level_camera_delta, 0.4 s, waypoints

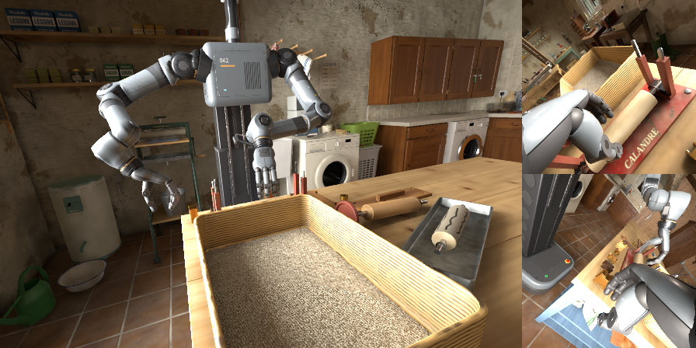R -331 284 696, 5 99 -10, 93 -1 37, 33, tips 16 22 123, 26 72 125, 6 71 125, -15 72 121. L -12 260 720, -1 100 1, -11 -1 99, 47, tips 16 -15 123, 26 -79 125, 6 -78 125, -15 -79 121. Base. Camera 1163, -2 28 96, 100 6 0

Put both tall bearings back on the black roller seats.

R573504538479500492501t500500500i500500500m500500500r500500500 L510499544499557500490t500495500i500507499m500506499r500507500 B500500500
